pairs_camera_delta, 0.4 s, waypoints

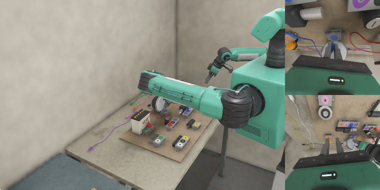R 425 -94 1611, -38 74 55, -34 45 -83, 22. L 160 67 1605, -31 54 78, -78 32 -54, 11. Base. Camera 1740, -6 -89 -46

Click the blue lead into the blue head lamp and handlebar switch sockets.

R: position x=-1 y=-1 z=+0 rotation rx=+0.2 ry=-0.5 rz=+0.3 | L: position x=-1 y=+2 z=+3 rotation rx=+0.0 ry=-0.1 rz=+0.0 grip=-11 | base forward=+0 left=+0 turn_left=+0.0
